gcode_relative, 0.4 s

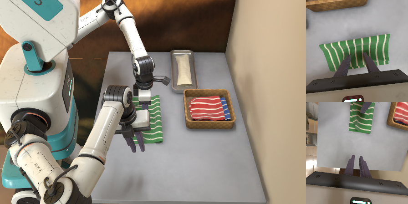R 373 -202 141, 18 8 -98, 98 -10 17, 19. L 417 57 29, 0 1 -100, -7 -100 -1, 52. Base. Camera 357 -829 938, 8 72 -68, 99 -10 0

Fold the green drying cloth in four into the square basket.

T2 G91 G1 X-0.4 Y-1.0 Z-13.7
